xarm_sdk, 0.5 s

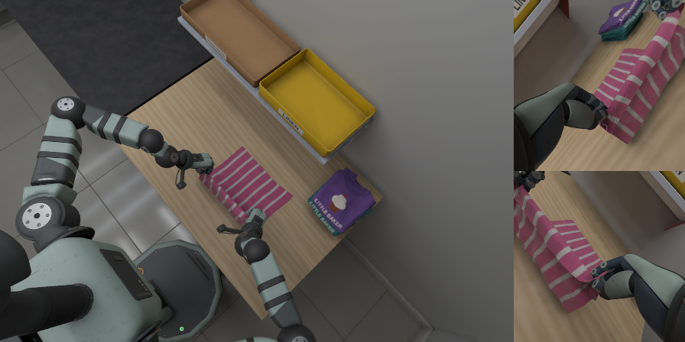R 469 -71 953, -7 14 -99, 96 27 -3, 0, tips 15 42 101, 25 46 105, 4 46 105, -10 38 100. L 463 162 955, -6 -12 -99, -96 26 3, 0, tips 13 -40 102, 17 -46 106, 4 -43 103, -10 -41 103. Base. Camera 331 -172 1963, 26 20 -95, 74 -67 6
right.set_servo_cartesian([468.9, -71.5, 953.0, -178.1, -8.7, 105.5])
right.set_gripper_position(0)
right.move_thumb(14.6, 41.6, 101.3)
right.move_index(24.9, 46.0, 105.0)
right.move_middle(3.5, 45.9, 104.6)
right.move_ring(-9.5, 37.8, 99.8)
left.set_servo_cartesian([463.0, 161.8, 954.7, 178.4, -7.5, -104.9])
left.set_gripper_position(0)
left.move_thumb(12.7, -40.1, 101.5)
left.move_index(16.7, -46.4, 105.6)
left.move_middle(3.5, -43.4, 103.5)
left.move_ring(-10.4, -40.7, 102.5)
base.move(0.0, 0.0, 0.0)

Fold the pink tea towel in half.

right.set_servo_cartesian([539.8, -71.4, 947.0, -176.9, -8.8, 105.3])
right.move_thumb(16.8, 61.4, 89.3)
right.move_index(16.2, 31.0, 97.6)
right.move_middle(4.2, 38.6, 101.0)
right.move_ring(-9.6, 37.8, 99.8)
left.set_servo_cartesian([533.2, 164.4, 947.7, 177.1, -7.6, -104.7])
left.move_thumb(16.8, -60.7, 89.6)
left.move_index(16.2, -28.1, 96.6)
left.move_middle(3.6, -37.4, 100.5)
left.move_ring(-10.4, -39.7, 102.5)
base.move(0.1, -0.1, 0.0)
